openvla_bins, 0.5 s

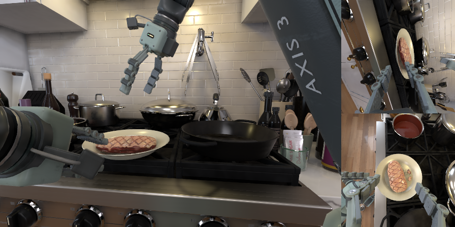R -89 -65 438, -44 85 30, 37 -13 92, 98. L -149 80 320, 10 31 95, 5 -95 31, 40. Camera 227, 0 -99 -14

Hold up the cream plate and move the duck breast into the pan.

128 128 128 128 128 128 215 131 140 165 128 128 128 88
